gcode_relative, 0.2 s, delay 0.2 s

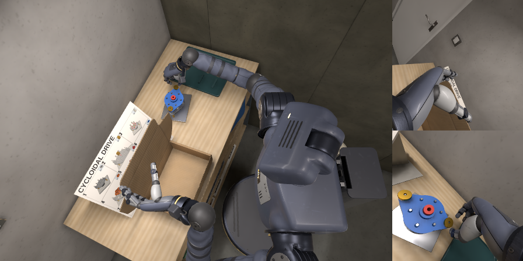R 482 -547 107, 0 0 -100, 99 -15 0, 17, tips 15 23 124, 15 67 124, 6 43 74, -10 40 66, -22 39 59. L 491 7 448, 54 -84 -5, -80 -53 27, 96, tips 15 12 123, 21 -106 124, 4 -106 125, -13 -107 122, -28 -104 102. Base. Camera 232 179 1198, 11 -39 -91, -99 -3 -11

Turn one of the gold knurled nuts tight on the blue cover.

T1 G91 G1 X2.8 Y8.7 Z0.2 A0.0 B0.0 C0.0 S17.8
T1 M100 (thumb) 1.1 0.0 -0.1
M100 (base) -0.1 0.0 -0.1
